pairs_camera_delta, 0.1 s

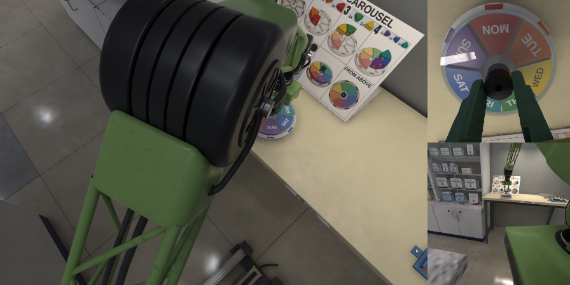R 177 -106 861, 4 44 90, -71 -62 33, 30. Base. Camera 1596, -3 -44 -90

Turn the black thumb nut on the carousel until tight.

position x=+0 y=+0 z=+0 rotation rx=+0.0 ry=+0.4 rz=+0.9 grip=-29 | base forward=+0 left=+0 turn_left=+0.0
